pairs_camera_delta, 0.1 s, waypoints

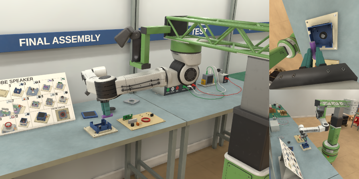R -155 133 1585, 16 99 6, -53 4 85, 16. Base. Camera 732, 3 -95 -31

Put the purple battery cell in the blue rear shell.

position x=-19 y=+16 z=-14 rotation rx=+1.7 ry=-0.3 rz=+1.4 grip=-3 | base forward=+0 left=+0 turn_left=+0.0
